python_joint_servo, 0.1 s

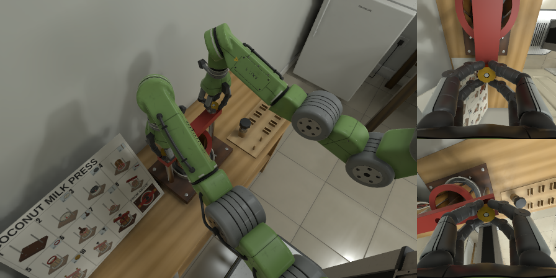R joints -2 19 73 18 126 141 -128, 605 -180 250, 0 0 -100, -25 -97 0, 5, tips 18 -12 146, 18 10 145, -18 13 146, -18 -13 146. L joints -15 26 53 36 116 153 130, 603 57 249, 0 0 -100, -100 1 0, 4, tips 19 10 145, 18 -10 145, -18 -11 145, -18 10 145. Torso joints 729. Base. Camera 293 300 928, 30 -45 -84, -78 -62 5
right.servo_j([-0.035, 0.325, 1.266, 0.321, 2.194, 2.454, -2.230])
right.gripper.move(0.005)
right.move_thumb(0.018, -0.012, 0.146)
right.move_index(0.018, 0.010, 0.145)
right.move_middle(-0.018, 0.013, 0.146)
right.move_ring(-0.018, -0.013, 0.146)
left.servo_j([-0.262, 0.454, 0.921, 0.629, 2.020, 2.670, 2.270])
left.gripper.move(0.004)
left.move_thumb(0.019, 0.010, 0.145)
left.move_index(0.018, -0.010, 0.145)
left.move_middle(-0.018, -0.011, 0.145)
left.move_ring(-0.018, 0.010, 0.145)
torso.move(0.729)
base.move(0.000, 0.000, 0.000)

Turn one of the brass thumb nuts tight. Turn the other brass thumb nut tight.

right.servo_j([-0.035, 0.327, 1.185, 0.434, 2.138, 2.527, -1.788])
right.gripper.move(0.000)
right.move_thumb(0.018, -0.002, 0.141)
right.move_index(0.018, -0.002, 0.139)
right.move_middle(-0.018, -0.005, 0.137)
right.move_ring(-0.018, 0.003, 0.139)
left.servo_j([-0.262, 0.441, 0.995, 0.530, 2.094, 2.581, 1.848])
left.gripper.move(0.000)
left.move_thumb(0.018, -0.002, 0.140)
left.move_index(0.018, 0.008, 0.137)
left.move_middle(-0.018, 0.007, 0.137)
left.move_ring(-0.018, -0.008, 0.137)
torso.move(0.732)
